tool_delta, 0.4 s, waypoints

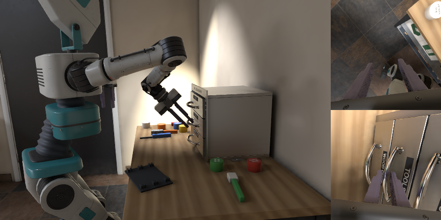R 99 285 1090, 67 74 5, 74 -67 5, 20. L -368 258 1478, 0 100 0, 90 0 -44, 62. Base. Camera 417, -1 20 98, 100 4 0

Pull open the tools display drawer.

R500492493503500500480 L500500500500500500500 B500500500
